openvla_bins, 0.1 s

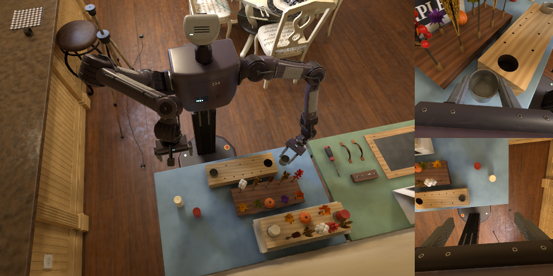R -126 70 991, 2 45 89, -98 18 -7, 110. L 464 125 1483, -53 78 34, -70 -63 35, 51. Base. Camera 1486, -3 -46 -89

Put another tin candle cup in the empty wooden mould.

128 128 128 128 128 128 255 119 124 119 128 127 126 105 128 128 128
